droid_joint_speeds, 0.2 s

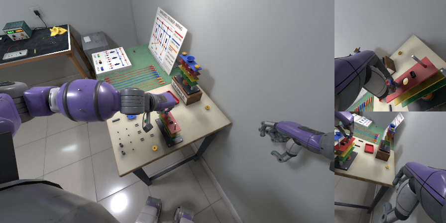R joints 26 93 -40 133 67 -32 28, 327 -247 202, -7 16 -98, 91 42 0, 30, tips 16 16 107, 16 78 108, 6 44 74, -10 40 66. L joints 61 57 -81 127 20 -52 37, 406 113 146, 26 9 -96, -71 69 -13, 0, tips 13 -36 123, 16 -58 125, 7 -45 62, -10 -43 56. Torso joints 523. Base. Camera 92 20 606, 56 16 -82, 27 -96 0

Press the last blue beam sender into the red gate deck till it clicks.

[0.00, -0.01, 0.00, 0.00, 0.00, -0.01, 0.00, 0.69, 0.000, 0.000, 0.000, 0.000, 0.000, 0.000, 0.000, 0.000, 0.000, 0.000, 0.000, 0.000, 0.00, -0.06, -0.01, -0.05, -0.01, -0.08, 0.01, 1.00, 0.000, 0.000, 0.000, 0.000, 0.000, 0.000, 0.000, 0.000, 0.000, 0.000, 0.000, 0.000, 0.000, 0.000, 0.000, 0.00]
